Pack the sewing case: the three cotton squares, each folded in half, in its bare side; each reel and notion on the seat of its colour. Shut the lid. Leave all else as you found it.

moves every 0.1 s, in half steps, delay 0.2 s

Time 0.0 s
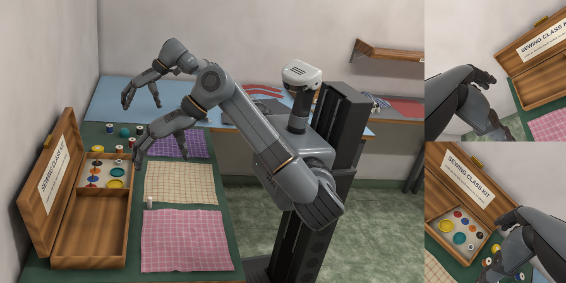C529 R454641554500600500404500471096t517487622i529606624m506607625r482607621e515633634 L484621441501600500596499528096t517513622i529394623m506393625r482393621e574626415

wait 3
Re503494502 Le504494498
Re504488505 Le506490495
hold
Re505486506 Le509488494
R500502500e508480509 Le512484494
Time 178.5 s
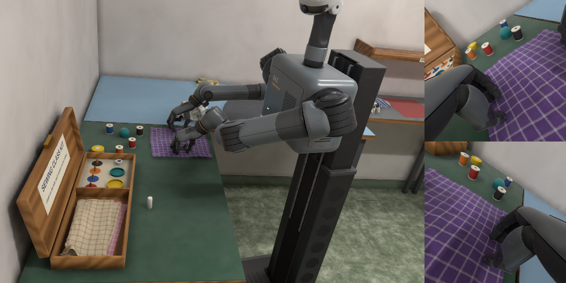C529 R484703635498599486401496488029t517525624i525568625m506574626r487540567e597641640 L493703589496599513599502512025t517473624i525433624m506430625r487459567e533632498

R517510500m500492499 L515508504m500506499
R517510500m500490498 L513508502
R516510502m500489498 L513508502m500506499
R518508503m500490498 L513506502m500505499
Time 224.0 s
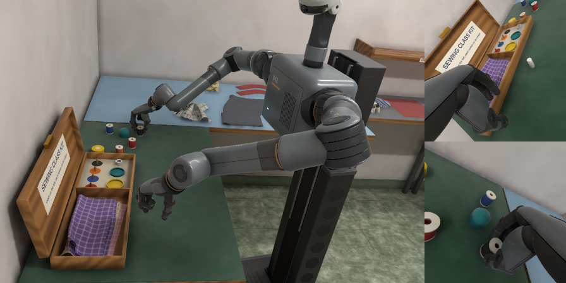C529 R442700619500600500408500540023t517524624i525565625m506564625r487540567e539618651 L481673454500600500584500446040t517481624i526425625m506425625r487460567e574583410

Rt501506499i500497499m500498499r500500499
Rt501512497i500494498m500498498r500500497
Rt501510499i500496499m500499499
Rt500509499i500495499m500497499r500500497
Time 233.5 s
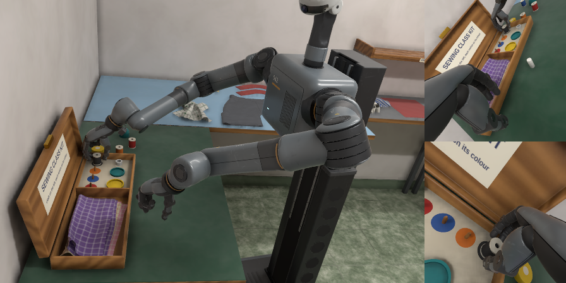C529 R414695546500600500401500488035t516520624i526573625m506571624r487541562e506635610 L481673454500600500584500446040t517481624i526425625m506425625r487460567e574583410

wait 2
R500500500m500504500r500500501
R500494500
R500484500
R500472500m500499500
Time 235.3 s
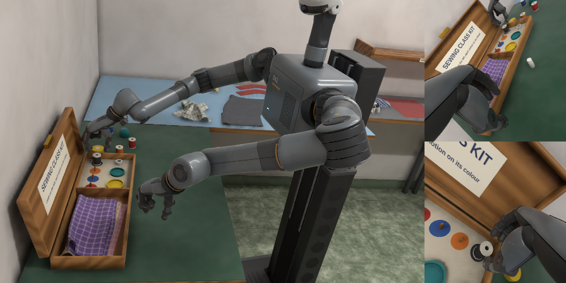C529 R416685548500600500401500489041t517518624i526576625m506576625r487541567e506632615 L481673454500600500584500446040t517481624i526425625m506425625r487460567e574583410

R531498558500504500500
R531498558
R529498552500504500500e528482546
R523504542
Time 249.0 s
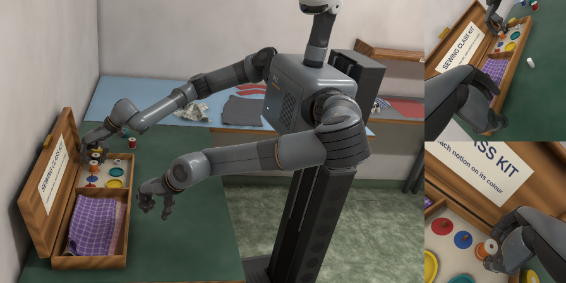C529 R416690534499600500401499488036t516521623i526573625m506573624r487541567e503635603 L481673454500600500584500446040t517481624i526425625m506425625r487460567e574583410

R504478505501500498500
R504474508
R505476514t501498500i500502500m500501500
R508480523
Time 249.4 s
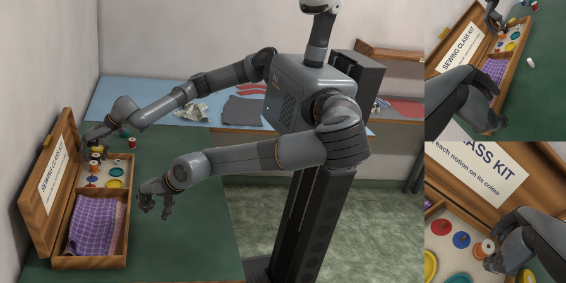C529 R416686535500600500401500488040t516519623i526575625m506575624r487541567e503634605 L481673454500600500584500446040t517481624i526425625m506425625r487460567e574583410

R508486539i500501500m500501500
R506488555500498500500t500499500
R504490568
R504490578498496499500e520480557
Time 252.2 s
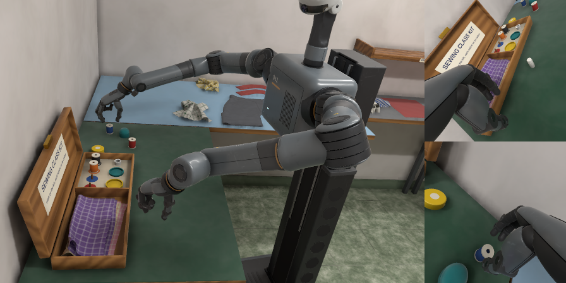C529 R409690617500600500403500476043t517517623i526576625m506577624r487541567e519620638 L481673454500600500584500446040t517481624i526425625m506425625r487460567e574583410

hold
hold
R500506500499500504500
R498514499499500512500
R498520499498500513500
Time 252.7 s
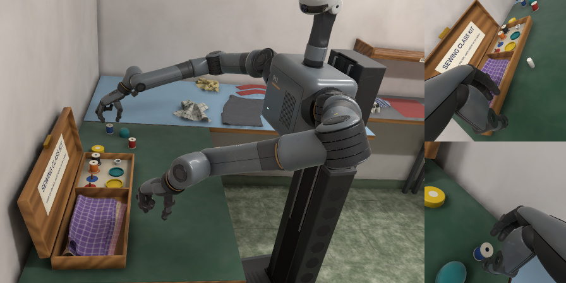C529 R409690617500600500403500476043t517517623i526577625m506577624r487541567e519621638 L481673454500600500584500446040t517481624i526425625m506425625r487460567e574583410

R500522500496500512500
R499522502498500509500
R500522500
R500518500
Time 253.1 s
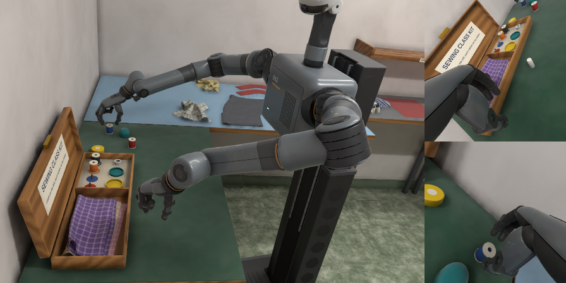C529 R409695617491600498403491476043t517517623i526576625m506577624r487541567e521624638 L481673454500600500584500446040t517481624i526425625m506425625r487460567e574583410

R500518500
R500514500
R500508500
hold
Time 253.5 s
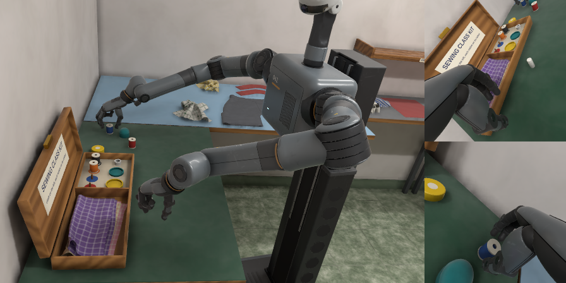C529 R409699617490599498403490476043t517517623i526576625m506577624r487541567e521626637 L481673454500600500584500446040t517481624i526425625m506425625r487460567e574583410

hold
hold
Rt500505500i500495500m500495500
hold
Ri500495500m500495500
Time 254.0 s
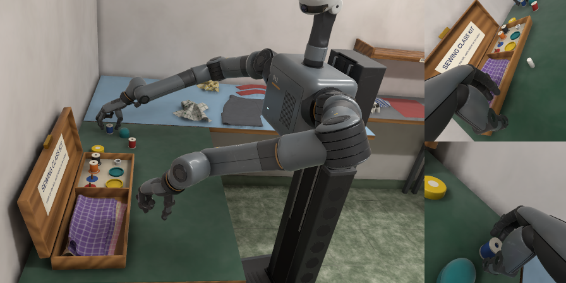C529 R408700617490599498403490476042t517518623i526576625m506576624r487541567e521626637 L481673454500600500584500446040t517481624i526425625m506425625r487460567e574583410

Rt500504500i500495500m500495500
Rt500504500i500495500m500495500
Ri500495500m500495500
Rt500504500i500495500m500495500
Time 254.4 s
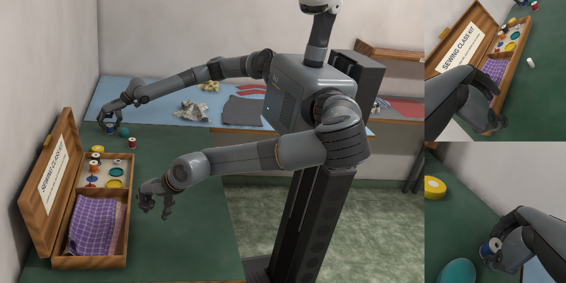C529 R408700617490599498403490476029t517523624i525569625m506569624r487541567e521626637 L481673454500600500584500446040t517481624i526425625m506425625r487460567e574583410

Rt500504500i500495500m500495500
Rt500501500i500499500m500495500
Rt500502500i500498500m500499500
Rt500508498i500496499m500498499r500500499
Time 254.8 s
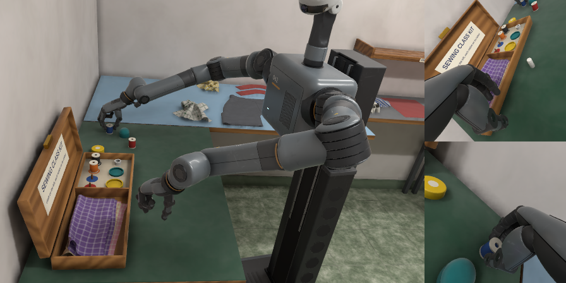C529 R408699617490599498403490476023t517525624i525565625m506565625r487541567e521626637 L481673454500600500584500446040t517481624i526425625m506425625r487460567e574583410

Rt501511497i500495498m500497498r500500497
hold
Rt501510498i499494498m500495498r500500497
Rr500500497
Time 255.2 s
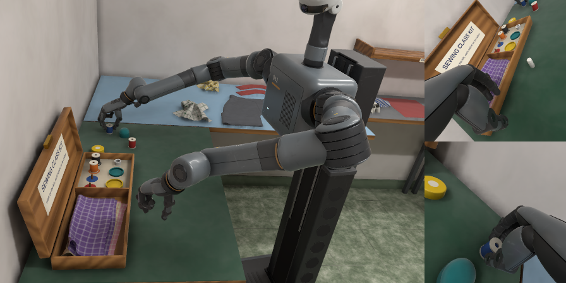C529 R408700617490599498403490476021t517527623i525565624m506565624r487541564e521626637 L481673454500600500584500446040t517481624i526425625m506425625r487460567e574583410

hold
Rr500500497
hold
Rr500500497
hold
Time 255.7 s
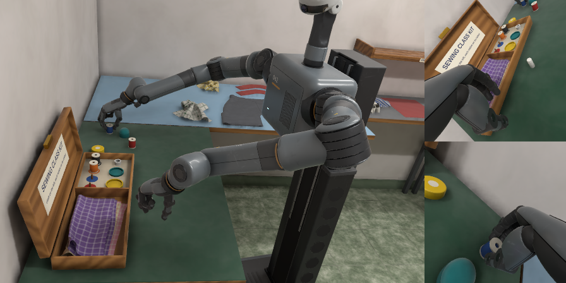C529 R408700617490599498403490476021t516526623i525564624m506564624r487541560e521626637 L481673454500600500584500446040t517481624i526425625m506425625r487460567e574583410

hold
R500494500t502510498r500501498
R500486500
R502478501
R502470501m500496499r500501499
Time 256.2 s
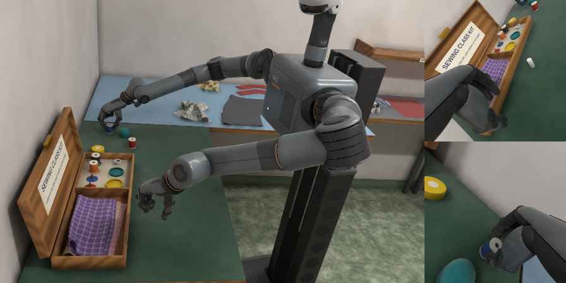C529 R408698617490599498403490476021t517526624i525564624m506564624r487541557e521625637 L481673454500600500584500446040t517481624i526425625m506425625r487460567e574583410

R500466500
R501466498
R503468492498500499500
R504470481
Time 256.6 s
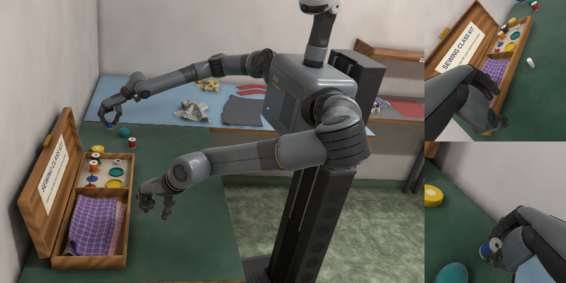C529 R409692617490599498403490476021t517526624i525564624m506564624r486542556e522622639 L481673454500600500584500446040t517481624i526425625m506425625r487460567e574583410

R508468466
R511470456500502500500t501511497m500495498
R513474450t501512497
R514482448500502500500t501513497i499493499
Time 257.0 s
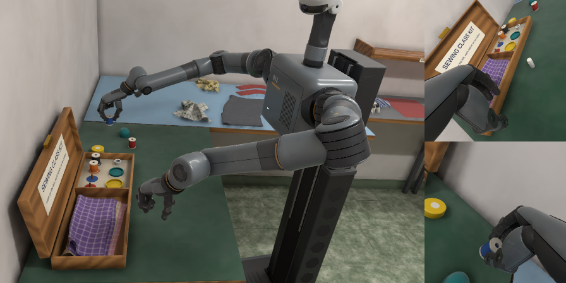C529 R410685610490600497403490477021t517526623i525564624m506564624r486542556e523620641 L481673454500600500584500446040t517481624i526425625m506425625r487460567e574583410

R514488445500502500500t501514497m500494498
R514494445500502500500i499492498
R513496442t502514497
R513496440500502500500
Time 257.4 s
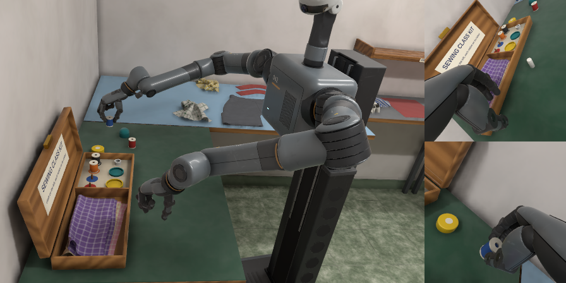C529 R413682599490600498403490479021t517527624i525564625m506564624r486542556e523621641 L481673454500600500584500446040t517481624i526425625m506425625r487460567e574583410

R515496436e493512490
R515496434499502502500e492516487
R515496434499504502500e489520482
R514498431e486518479
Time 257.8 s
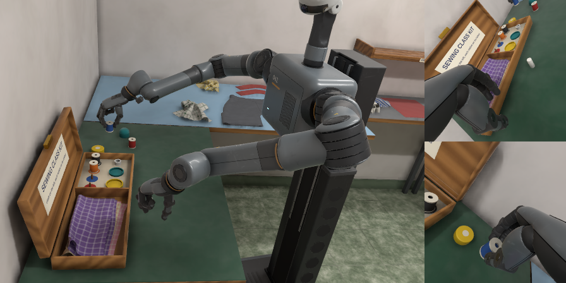C529 R416681585490599498403490480021t517527624i525564625m506564624r486542556e522625638 L481673454500600500584500446040t517481624i526425625m506425625r487460567e574583410

R514498431500502500500e484522475
R514498431500502500500e483524472
R514498431500504500500
R513500432
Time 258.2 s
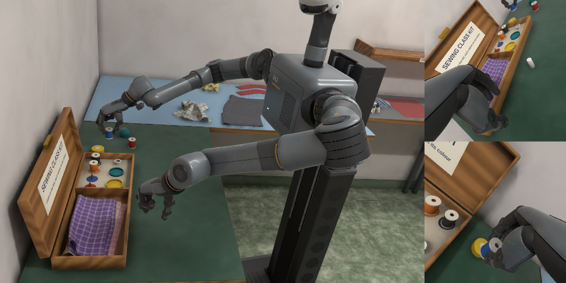C529 R420681570490599498402489482021t517527624i525564625m506564624r486542556e519630633 L481673454500600500584500446040t517481624i526425625m506425625r487460567e574583410

R510500433500502500500
R509500434500502500500
R508500433500502500500
R506500432500502500500
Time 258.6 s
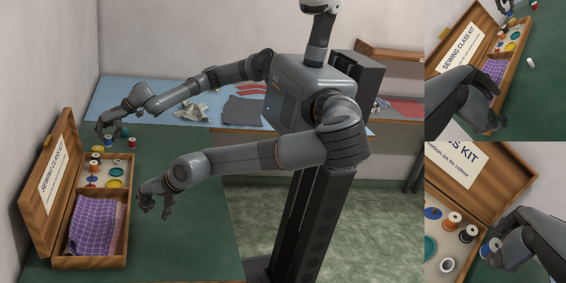C529 R422681555489599498402489484021t517527624i525564625m506564624r486542556e515635626 L481673454500600500584500446040t517481624i526425625m506425625r487460567e574583410

R504502431500504500500
R501502428e474510448
R497504430500502500500
R494502438500502500500
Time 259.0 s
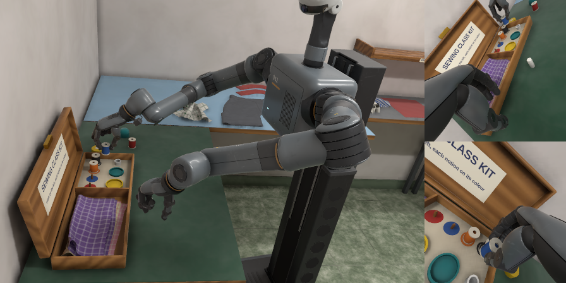C529 R423681540490599498401490487021t517527624i525564625m506564624r486542556e510638615 L481673454500600500584500446040t517481624i526425625m506425625r487460567e574583410

R494504448
R491504458
R488504469
R488504476
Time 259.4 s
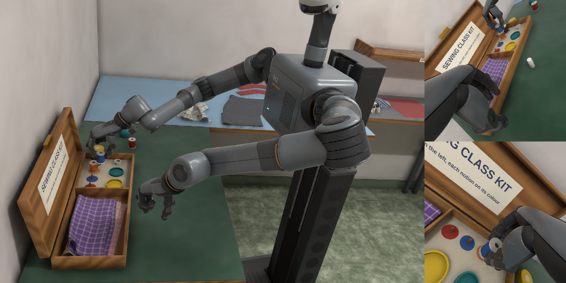C529 R422682529490599499401490488021t517527624i525564625m506564624r486542556e506639605 L481673454500600500584500446040t517481624i526425625m506425625r487460567e574583410

R487506480
R486506482
R488506483
R490506487
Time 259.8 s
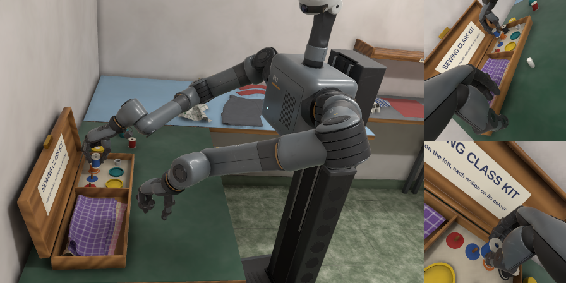C529 R419683524490599499401490488021t517527624i525564625m506564624r486542556e505639599 L481673454500600500584500446040t517481624i526425625m506425625r487460567e574583410

R492504491
R494504495500502500500
hold
hold
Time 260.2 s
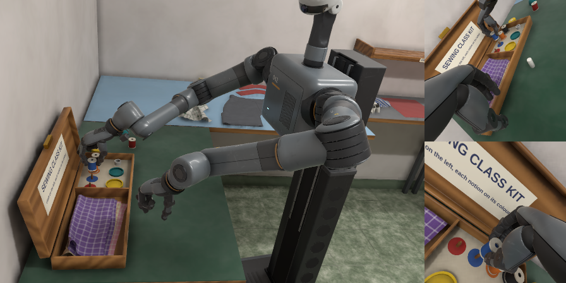C529 R417684522490599499401490488021t517527624i525564625m506564624r486542556e504639596 L481673454500600500584500446040t517481624i526425625m506425625r487460567e574583410

hold
R500504500
R500508500
R500514500
R500518500
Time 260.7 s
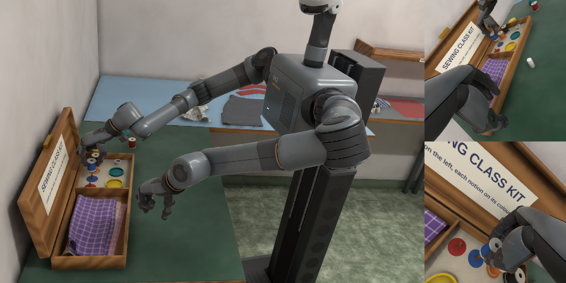C529 R417685521490599499401490488021t517527624i525564625m506564624r486542556e504639595 L481673454500600500584500446040t517481624i526425625m506425625r487460567e574583410

R500516500
R500512500
hold
hold
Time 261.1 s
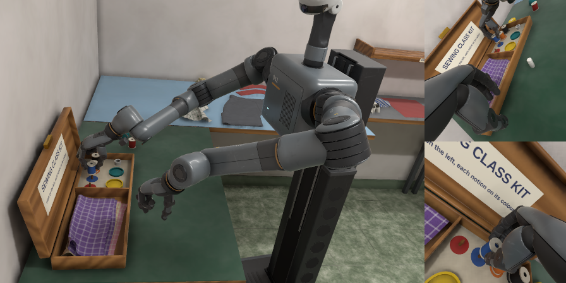C529 R416688521490599499401490488021t517527624i525564625m506564624r486542556e504640595 L481673454500600500584500446040t517481624i526425625m506425625r487460567e574583410

hold
R500502500
R500504500
R500508500
R500508500
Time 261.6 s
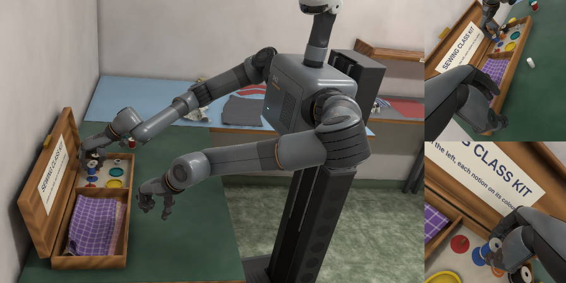C529 R416689521490599499401490488021t517527624i525564625m506564624r486542556e505641594 L481673454500600500584500446040t517481624i526425625m506425625r487460567e574583410

R500508500
R502508501
R502508501
R500508500
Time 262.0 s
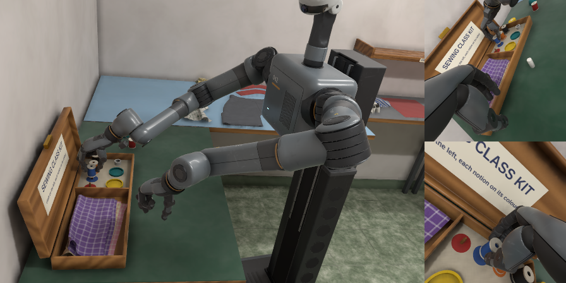C529 R416691521490599499401490488021t517527624i525564625m506564624r486542556e505641594 L481673454500600500584500446040t517481624i526425625m506425625r487460567e574583410

R500508500
R500508500
R499508502
R499508502
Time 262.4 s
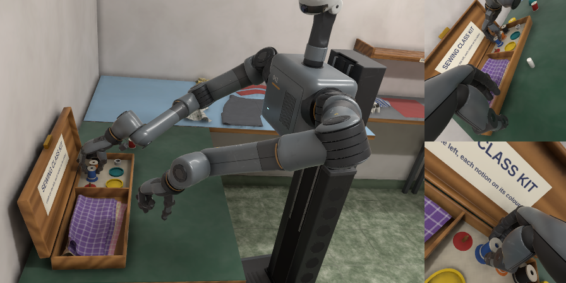C529 R417693521490599499401490488021t517527624i525564625m506564624r486542556e505642594 L481673454500600500584500446040t517481624i526425625m506425625r487460567e574583410

R500508500
R500508500
R500508500
R500500500
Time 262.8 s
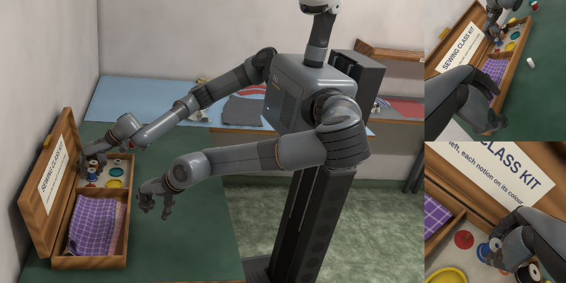C529 R416694521490599499401490488021t517527624i525564625m506564624r486542556e506642593 L481673454500600500584500446040t517481624i526425625m506425625r487460567e574583410

hold
hold
hold
hold
